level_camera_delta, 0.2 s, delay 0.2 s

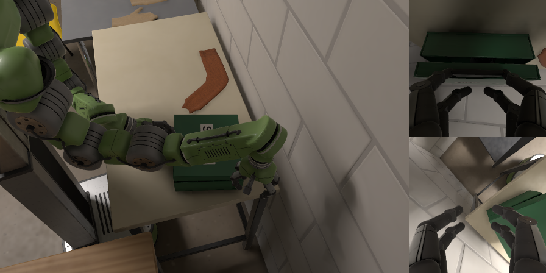R 130 883 424, 0 100 0, -91 0 40, 52, tips 18 -34 146, 18 34 147, -18 34 146, -18 -34 146. L -127 991 645, 78 63 3, -4 0 100, 84, tips 18 49 146, 18 -50 146, -18 -19 143, -18 20 143. Base. Camera 1119, -1 83 56, 100 1 0

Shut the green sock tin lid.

R500500500500500500499t500500500i500500500m500500500r500500500 L500509500500500501485t500480499i500534495m500503499r500497499 B500500500
